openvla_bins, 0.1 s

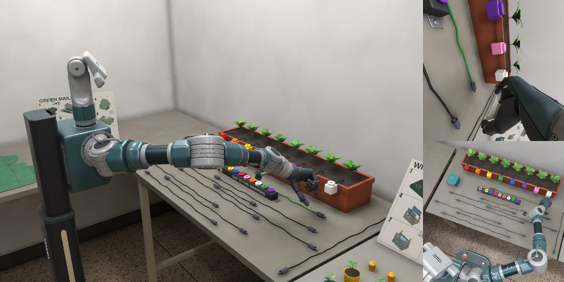R 363 204 1507, 52 84 -16, 67 -29 69, 43, tips 15 5 123, 15 81 114, 6 44 75, -10 40 66, -22 39 60. Base. Camera 836, -4 -93 -35

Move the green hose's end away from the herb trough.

138 135 138 128 127 128 75 128 131 125 128 126 128 128 128 128 128 128 128 128 128 128 128 128 128
